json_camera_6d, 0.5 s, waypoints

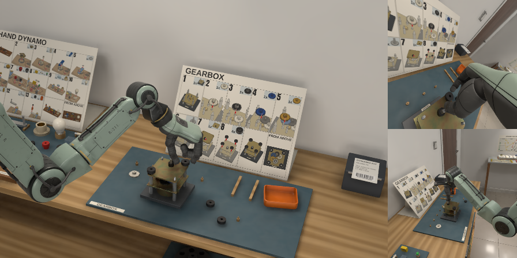R -26 89 1669, -3 84 54, 99 -3 10, 17, tips 19 31 148, 21 82 150, 8 52 89, -13 48 80. Camera 1944, 4 -85 -53
{"arm": {"position": [-0.026, 0.089, 1.669], "rotation": [-0.102, -0.537, 0.838, 0.994, -0.031, 0.101], "gripper": 0.017, "thumb": [0.019, 0.031, 0.148], "index": [0.021, 0.082, 0.150], "middle": [0.008, 0.052, 0.089], "ring": [-0.013, 0.048, 0.080]}}

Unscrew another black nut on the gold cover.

{"arm": {"position": [-0.027, 0.090, 1.672], "rotation": [0.588, -0.402, 0.702, 0.808, 0.326, -0.491], "gripper": 0.009, "thumb": [0.019, 0.036, 0.149], "index": [0.021, 0.075, 0.150], "middle": [0.008, 0.053, 0.089], "ring": [-0.013, 0.048, 0.080]}}
